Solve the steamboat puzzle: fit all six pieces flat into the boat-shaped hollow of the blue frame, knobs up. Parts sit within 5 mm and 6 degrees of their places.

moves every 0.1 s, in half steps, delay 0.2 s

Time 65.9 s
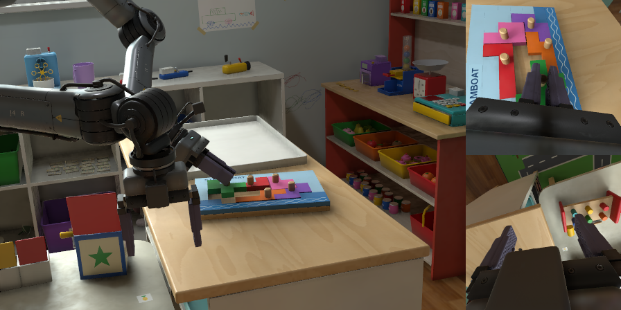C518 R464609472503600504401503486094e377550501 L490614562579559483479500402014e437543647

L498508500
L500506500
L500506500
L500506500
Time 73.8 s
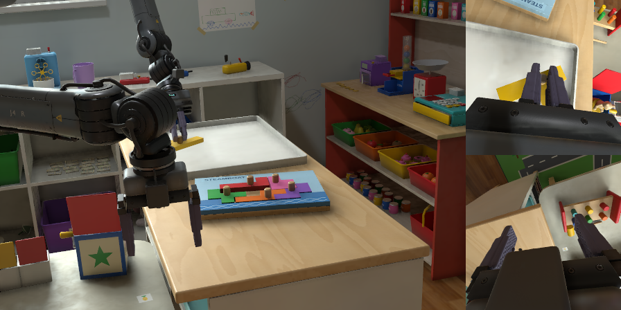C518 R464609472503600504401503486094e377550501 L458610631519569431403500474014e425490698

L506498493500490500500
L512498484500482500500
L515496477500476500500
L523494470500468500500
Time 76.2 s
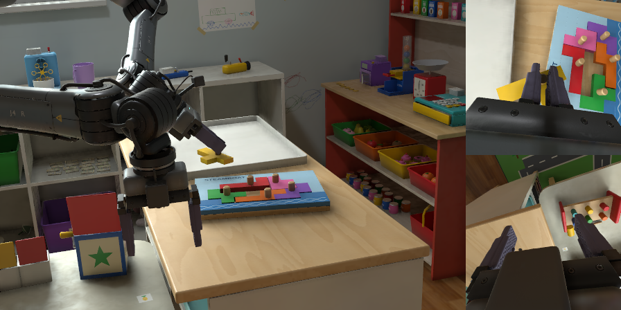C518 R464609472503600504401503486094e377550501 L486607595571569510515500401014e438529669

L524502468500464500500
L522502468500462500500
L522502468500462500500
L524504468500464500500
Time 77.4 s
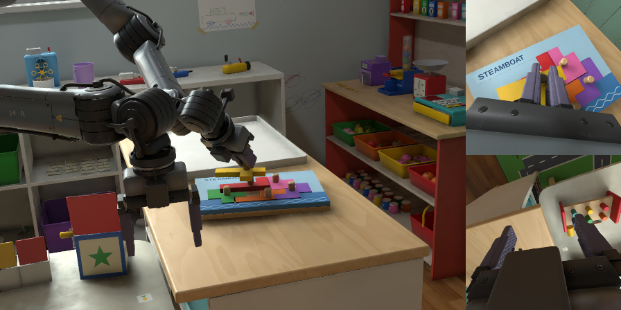C518 R464609472503600504401503486094e377550501 L500610575539569561584500446014e440545616

L506502491500490500500
hold
hold
L500500502
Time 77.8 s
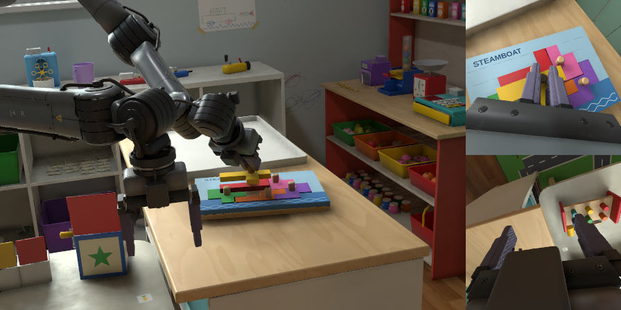C518 R464609472503600504401503486094e377550501 L502610572533569565589500455014e439544605

hold
L500502500
L500510500
L500520500
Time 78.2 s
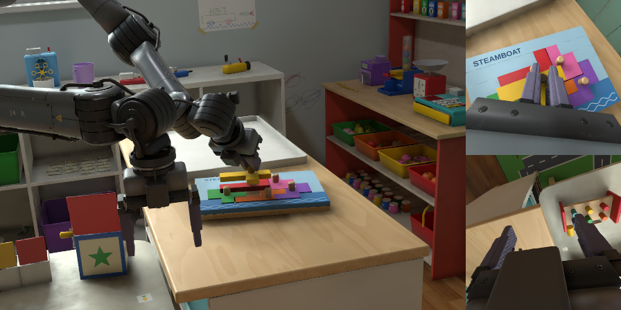C518 R464609472503600504401503486094e377550501 L502610572533569564589500455014e439544605

L500524500
L500522500
L500518500
L500512500
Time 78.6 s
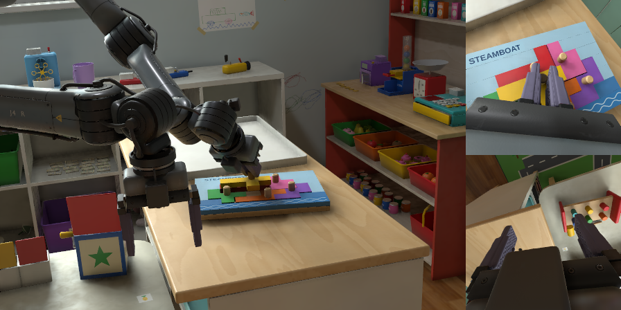C518 R464609472503600504401503486094e377550501 L502615572532569565589500455014e437545603

L500508500
L500508500
L500508500
L500506500
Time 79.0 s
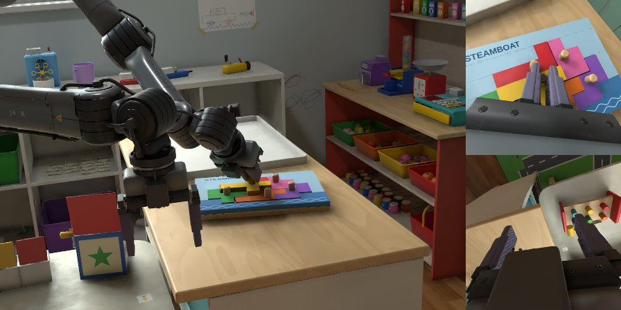C518 R464609472503600504401503486094e377550501 L502617572533569564589500455014e436545601

hold
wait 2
L500504500
L500508500
L498506500
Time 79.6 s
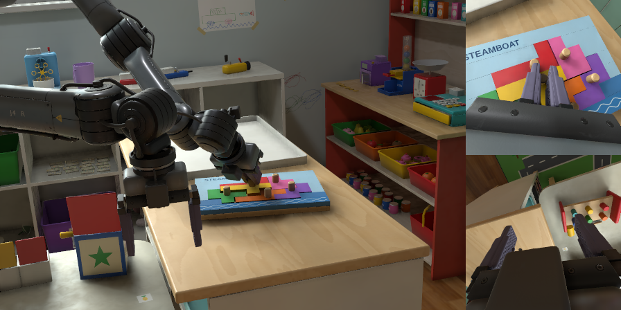C518 R464609472503600504401503486094e377550501 L502618572533569564589500455014e435545600

L500504500500500500510
L500502500500500500507
hold
L500500500
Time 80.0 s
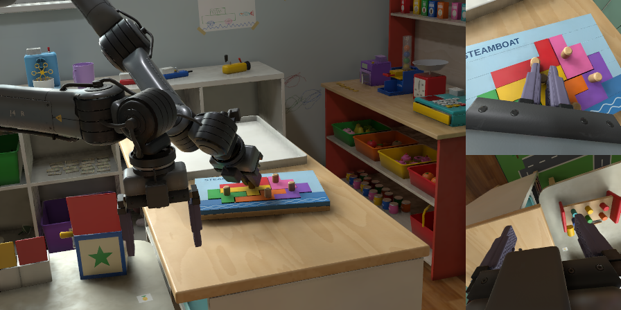C518 R464609472503600504401503486094e377550501 L502620572532569565589500455014e435545599

hold
hold
hold
hold
L500482500
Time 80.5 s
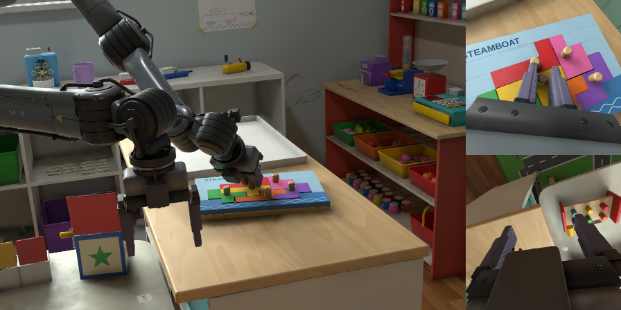C518 R464609472503600504401503486094e377550501 L502620572532569565589500455021e435545599

L500462498
L500456498
L497460495
L497476495
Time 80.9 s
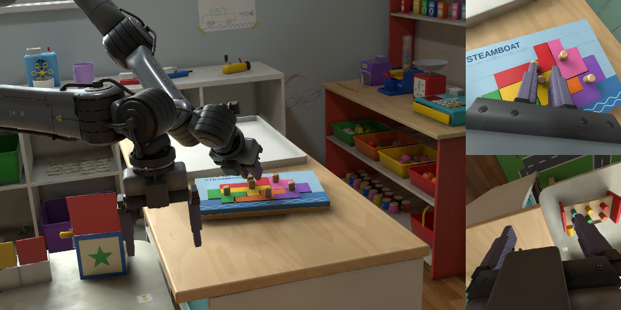C518 R464609472503600504401503486094e377550501 L502614572533569564589500455021e436545602

Le505500513
hold
Le501502515
hold
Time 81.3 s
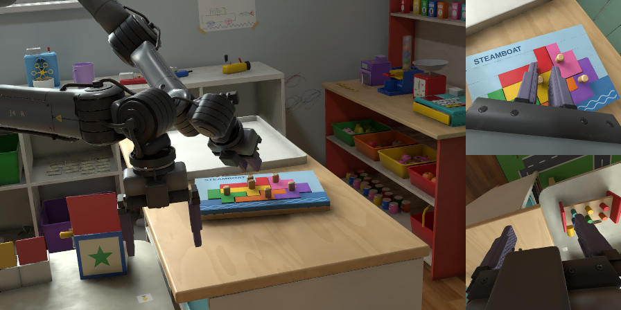C518 R464609472503600504401503486094e377550501 L502610571533569564589500455021e439544606

hold
L495494495500500502540e500504510
L486468472500500500540
L479440456500500500540
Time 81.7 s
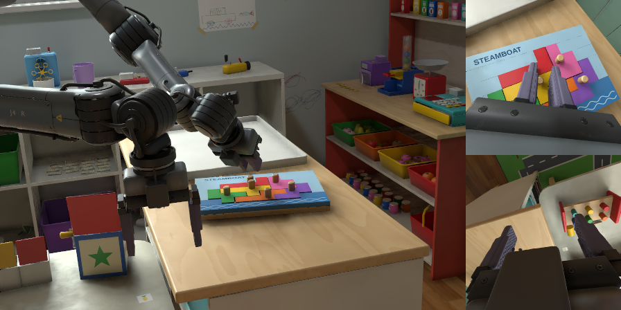C518 R464609472503600504401503486094e377550501 L502610571532569565589500455021e439544608

L480420454498500500540
L486422470498500500540
L496454491500500500540
L498488500500500500528
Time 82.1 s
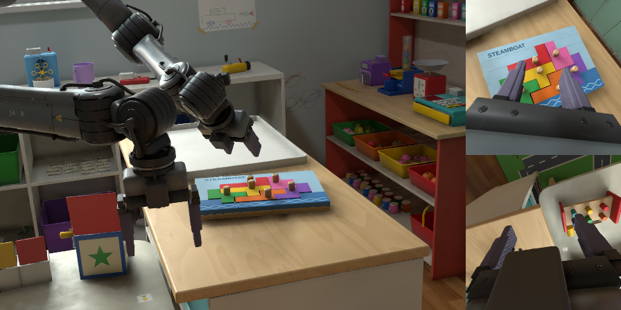C518 R464609472503600504401503486094e377551501 L497596563533570564589499455060e441543608

L498500500
hold
hold
hold
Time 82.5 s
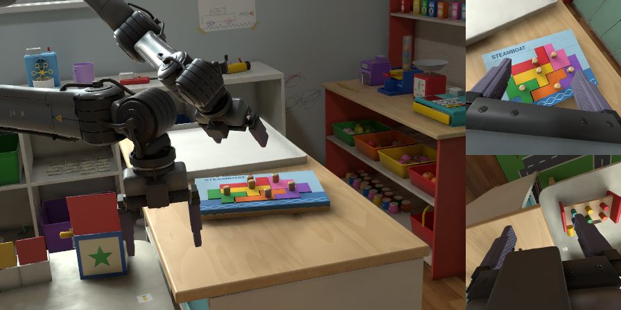C518 R464609472503600504401503486094e377551501 L497593562533570564589499455094e442542609

hold
hold
hold
hold
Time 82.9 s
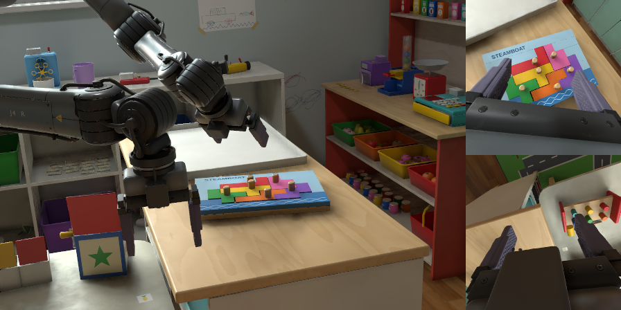C518 R464609472503600504401503486094e377551501 L497593562533570564589499455094e442542609

hold
hold
hold
hold
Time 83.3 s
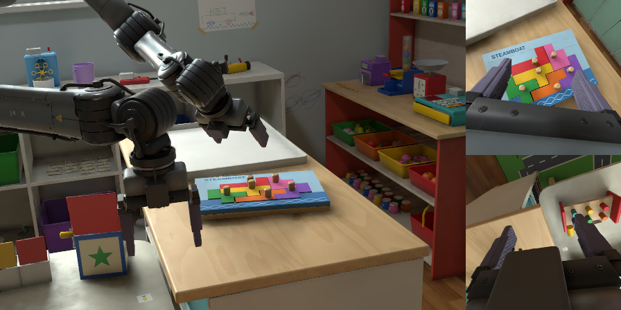C518 R464609472503600504401503486094e377551501 L497593562533570564589499455094e442542609

done
